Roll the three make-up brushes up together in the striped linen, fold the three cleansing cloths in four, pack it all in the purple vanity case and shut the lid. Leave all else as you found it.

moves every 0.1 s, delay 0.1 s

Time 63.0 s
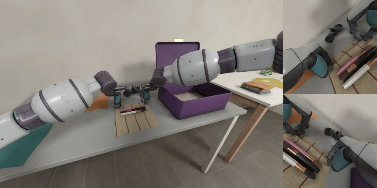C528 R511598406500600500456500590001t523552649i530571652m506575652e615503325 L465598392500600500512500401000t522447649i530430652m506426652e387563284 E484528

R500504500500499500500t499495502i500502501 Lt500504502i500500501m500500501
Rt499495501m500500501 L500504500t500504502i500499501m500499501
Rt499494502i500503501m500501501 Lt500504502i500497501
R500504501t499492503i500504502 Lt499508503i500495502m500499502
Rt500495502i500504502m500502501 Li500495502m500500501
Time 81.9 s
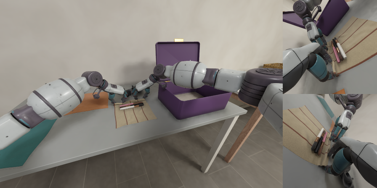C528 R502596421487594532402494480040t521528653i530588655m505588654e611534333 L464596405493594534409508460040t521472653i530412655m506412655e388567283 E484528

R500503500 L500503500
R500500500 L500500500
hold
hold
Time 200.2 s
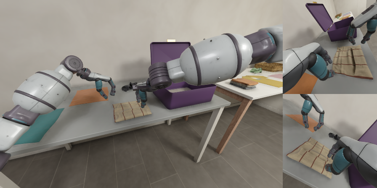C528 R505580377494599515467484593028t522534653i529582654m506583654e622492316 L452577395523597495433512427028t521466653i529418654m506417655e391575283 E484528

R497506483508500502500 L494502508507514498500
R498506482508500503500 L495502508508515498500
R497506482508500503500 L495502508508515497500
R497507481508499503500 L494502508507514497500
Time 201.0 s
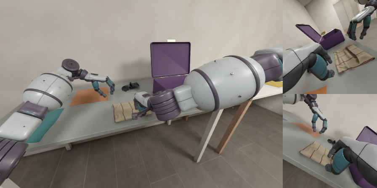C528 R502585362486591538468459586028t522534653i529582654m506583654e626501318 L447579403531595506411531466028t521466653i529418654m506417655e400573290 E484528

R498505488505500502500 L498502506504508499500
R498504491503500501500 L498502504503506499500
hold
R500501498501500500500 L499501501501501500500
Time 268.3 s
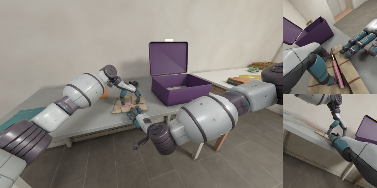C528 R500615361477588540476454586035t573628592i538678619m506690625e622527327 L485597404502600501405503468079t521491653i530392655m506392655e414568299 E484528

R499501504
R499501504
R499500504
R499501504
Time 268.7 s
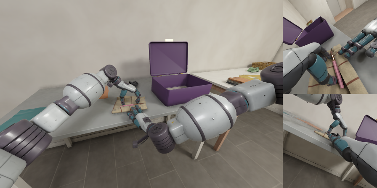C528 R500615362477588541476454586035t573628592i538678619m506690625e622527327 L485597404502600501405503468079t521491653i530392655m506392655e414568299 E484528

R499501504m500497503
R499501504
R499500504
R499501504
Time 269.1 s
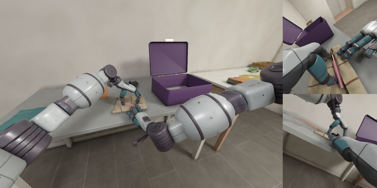C528 R499615364477588541476454586035t573628592i538678619m506690626e621527327 L485597404502600501405503468079t521491653i530392655m506392655e414568299 E484528

R499501503
Rm501498502
hold
hold
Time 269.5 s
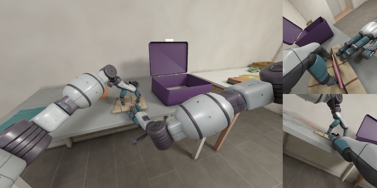C528 R499615365477588540476455586035t573628592i538678619m506689626e621527327 L485597404502600501405503468079t521491653i530392655m506392655e414568299 E484528

hold
hold
R500496499m500499502 L500488501
R500491499 L499476502500499500500t500497500i500502500m500502500
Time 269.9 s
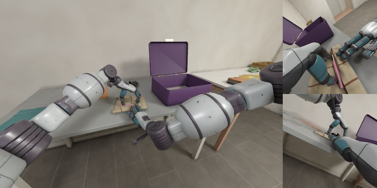C528 R499615365477588540476455586035t573628592i538678619m506689626e621527327 L485597404502600501405503468079t521491653i530392655m506392655e414568299 E484528

R501485499m500500501 L499473503500495500500t500493500i500505500m500505500
R501482499m500501498 L498480502499491499500t500490500i500508500m500509500
R501482500 L496486503499487499500t500489500i500510500m500510500
R501483501m500503496 L495490503499484499500t500489500i500511500m500511500
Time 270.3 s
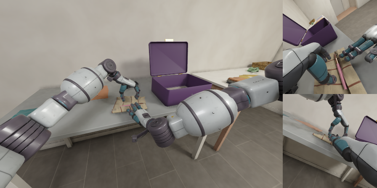C528 R499610365477589540476455586035t573628592i538678619m506689627e622524326 L484588405503600501408503462068t521485653i530397655m506397655e413563300 E484528

R501484501498500499500m500503496 L495492503499483498500t500499500i500501500m500501500
R501484501497500499500 L495493503499483498500t500492499i500506499m500503499e486498494
R502484502495500499500 L495493503499483498500t500501500i500503500m500503500
R503485504494500499500 L494493502499483499500t500497500i500505500m500505500
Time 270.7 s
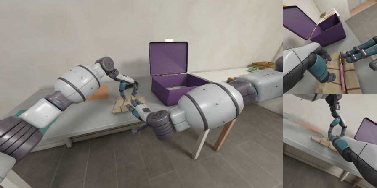C528 R500603365477590538476457587034t573628592i538678619m506687629e625519324 L482584406505600500420504441052t521477653i530405655m506404654e408563298 E484528

R503485506494500499500 L493494502499483499500t500497500m500501500
R503486507494500499500 L494495503500483498500t501485498i500509499m500504499
R504486508493500499500 L493496503499483498500t500499500i500501500m500501500
R505486510493500498500 L492496502499483499500
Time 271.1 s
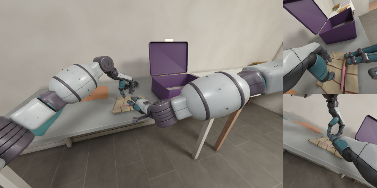C528 R501597367479593530475465590033t573628592i538677619m506686630e627512321 L480581407507600500437504422040t522471653i530411654m506409654e404562296 E484528

R506486511494500498500 L492495502499483499500t499507501
R506487512494501499500 L491496501499483499500i500498500e491495495
R507488513494501499500 L490497501499483499500e491495495
R507488514494500499500 L490497501499483499500t500501500e493496496
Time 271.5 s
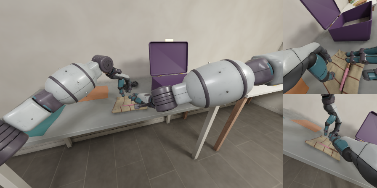C528 R503591371481596521475475593033t573628592i538677619m506686630e628506318 L476580408509600500459503409043t521473653i530410654m506410654e401561294 E484528

R508488515493500498500 L490498502499483498500e494497497
R509489517493500498500 L489497502499483499500e496498498
R509490518494500499500 L488498501499483499500e496498498
R509490519494500499500 L488499501499483499500
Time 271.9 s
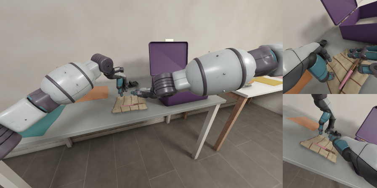C528 R507587377484598511474485595033t573628592i538677619m506686630e629501316 L472578409511599501483503401044t521474653i530410654m506410654e398559293 E484528

R509490519494500499500 L488499501499483499500
R509490520494500499500 L488500500499483499500
R510493519495500499500 L488500500499485499500
R509494517496501499500 L489500501499487499500
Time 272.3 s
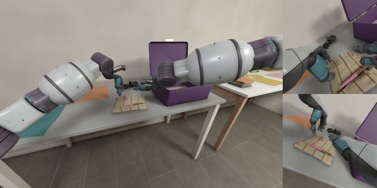C528 R510583384485599502474494596033t573628592i538677619m506686630e628498314 L467578409513599502509501400044t521474653i530410654m506410654e397559292 E484528

R507496514496501499500 L492500501499490500500
R505497510497500499500 L494499500499493500500
R503498505 L497500499500496500500
R501499502 L499500500
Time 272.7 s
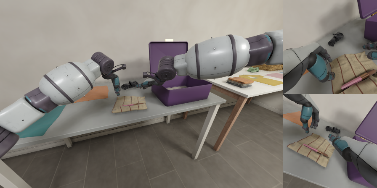C528 R514581390486599496474501597033t573628592i538677619m506686630e627496315 L463578409513599503524500403044t521474653i530410654m506410654e397559292 E484528

hold
hold
Rt504498501i500498503m500503496
Rt521480512i497488513m500496504
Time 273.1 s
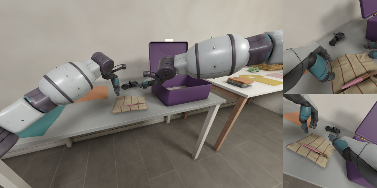C528 R514581391486599496474501597033t573628592i538677619m506686630e627496315 L463578409513599504525500403044t521474653i530410654m506410654e397559292 E484528

Rt526447534i495472525m500478516
Rt503412553i494463527m499461521
Rt453393551i495465520m499457516
Rt426409528m500472507
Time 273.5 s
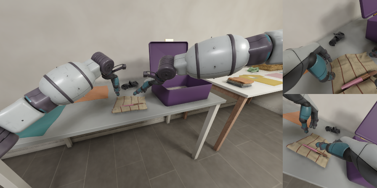C528 R514581391487599496474501597068t593561636i532645647m506654651e627496315 L463578409513599504525500403044t521474653i530410654m506410654e397559292 E484528

Rt444450508i499490504m500486502
Rt476475496m500492500
Rt491489497
Rt493494498
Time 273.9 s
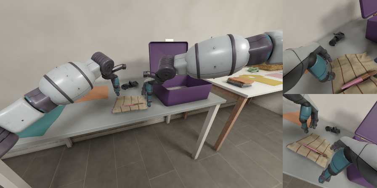C528 R514581391486599496474500597119t529491653i530630653m506632654e627496315 L463578409513599504525500403044t521474653i530410654m506410654e397559292 E484528

hold
Rt497500500
hold
hold
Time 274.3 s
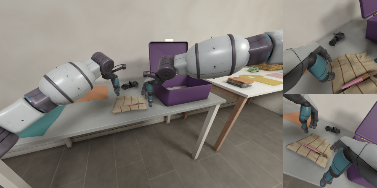C528 R514581391486599496474501597119t522486652i530630653m506630654e627496315 L463578409513599504525500403044t521474653i530410654m506410654e397559292 E484528

hold
R499500502t500502500i500494501m500497500 L500500498t500498500i500502500m500502500
R499500505500501499500t500505501i500491501m500493500 L500500495499500501500i500501500m500501500
R499500507500501498500t500508501i500489501m500491500 L499501493t501490498i500506499m500503499
R498500508501501498500t500510501i500490500m500490500 L499502491499501501500t500498500i500502500m500502500e493497496
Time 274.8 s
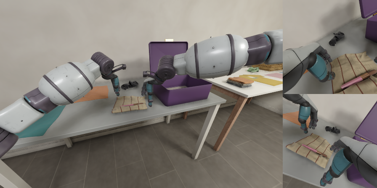C528 R514581392487599496475501597116t522489652i530624655m506627654e626496315 L463578408513599503525500403042t521473653i530411654m506411654e397559292 E484528

R498501509t500511500i500490500m500489500 L499502491500501502500t500495500i500503500m500502500e493498496
R498501509501501498500t499511500i500489500m500489500 L499501491500501502500t500503501i500499501m500500501
R498501508t499510500i500489500m500489500 L499503492499501501500
R498501508500501498500t500510500i500489500m500489500 L499504492499501501500
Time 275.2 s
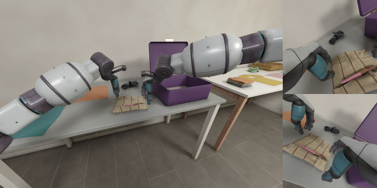C528 R513581395489599497476500597089t522502653i530610655m506613654e623495317 L462578405510599503524500403034t522468653i530414654m506413654e394558290 E484528

R498502508500501498500t500511500i500489500m500489500 L500504492499501502500t500502500
R499502507501501498500t500511500i500489500m500489500 L500504493
R499502507t500510500i500489500m500489500 L500503493500501502500
R499502506501501498500t500510500i500495500m500489500 L500504493
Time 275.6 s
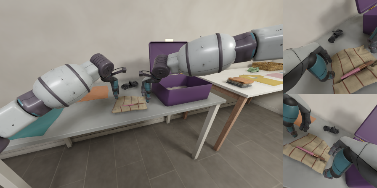C528 R512581398492600498477501597062t521515653i530596655m506600654e620494319 L462580401509600502523500403038t522471653i530413655m506412655e393559289 E484528

R498502505t500509500i500496500m500495500 L500504494499501502500
R498502505501501498500t500503500m500496500 L500504494
R499502505t500503500 L501504495499501501500
R499502505500501498500i500498500m500499500 L501505495499501502500
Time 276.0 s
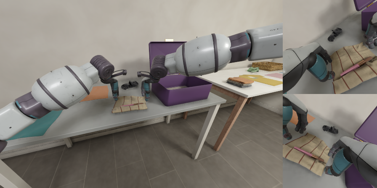C528 R512582401495600499478500598044t521525653i530589655m506590654e617494320 L462582399506600501522500402038t521471653i530413655m506412655e391560288 E484528

R499502504t501508499i500494499m500497500 L501505495
R499503504501501499500t500502500i500500499m500499500 L501505495
R499504503i500502500 L501506496500500501500
R499505503m500501500 L501506496
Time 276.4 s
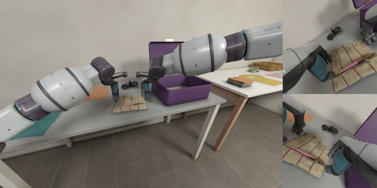C528 R512583403496600499480500598036t522530653i530585654m506587654e614493321 L462584396504600500521499402038t521471653i530413655m506412655e391561287 E484528

R500507503 L501507496
R500508503 L500507497
R500507502 L500507498
R500506501 L500506498e497500498
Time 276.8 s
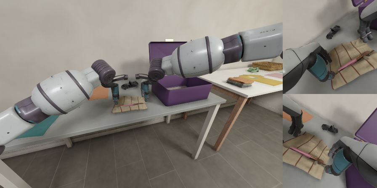C528 R511586404497600500480500598040t521528653i530588655m506588654e613494322 L463587395503600500521500402038t521471653i530413655m506412655e390563286 E484528

R500505501 L501505498
R500504501 L500503499
hold
hold
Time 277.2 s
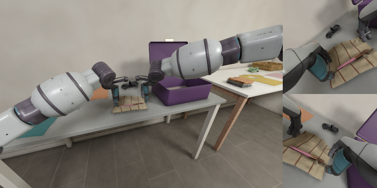C528 R511588404496600500480500598040t521528653i530588655m506588654e613495323 L463589394503600500521500402038t521471653i530413655m506412655e389563286 E484528

hold
L500500500
R499502499 L500502500
R498504499 L500504500
R497505499 L500505500
